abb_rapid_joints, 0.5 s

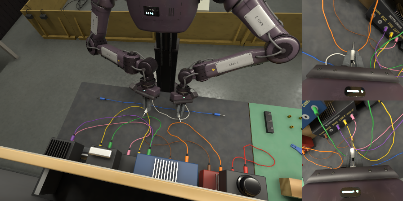R joints 15 25 -53 119 -21 -89 104, 426 -24 1019, 53 1 -85, -37 -90 -24, 13. L joints 57 50 -118 120 14 -65 125, 399 132 931, 64 -3 -77, 37 -87 34, 12. Torso joints 895. Base. Camera 732 104 1731, -43 -15 -89, -18 98 -7
T_ROB_R: MoveAbsJ [14.7,24.9,-52.7,118.9,-20.9,-88.5,103.8], vmax, fine, tool0;
T_ROB_R: g_MoveTo 12.8;
T_ROB_L: MoveAbsJ [56.8,50.5,-118.3,119.5,13.6,-65.2,125.1], vmax, fine, tool0;
T_ROB_L: g_MoveTo 12.5;
Set_torso [894.7];
Set_base [0.0,0.0,0.0];

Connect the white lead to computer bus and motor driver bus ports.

T_ROB_R: MoveAbsJ [25.6,14.2,-55.4,106.0,-25.3,-82.1,96.8], vmax, fine, tool0;
T_ROB_R: g_MoveTo 0.0;
T_ROB_L: MoveAbsJ [60.7,44.4,-114.3,107.6,1.4,-43.6,124.9], vmax, fine, tool0;
T_ROB_L: g_MoveTo 0.0;
Set_base [0.1,0.0,0.0];
